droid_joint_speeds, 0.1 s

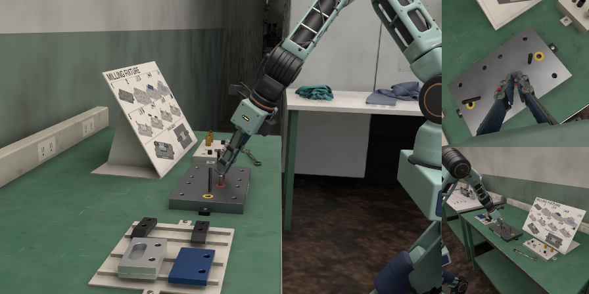R joints 48 37 65 127 -89 44 -80, 528 -10 58, 45 -18 -87, -36 -93 0, 9. Torso joints 321. Base. Camera 413 1092 387, 11 -96 -25, -99 -12 3

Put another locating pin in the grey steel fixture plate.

[0.04, 0.02, 0.03, -0.04, 0.11, -0.02, -0.12, 0.86, -0.001, 0.000, 0.000, 0.00]
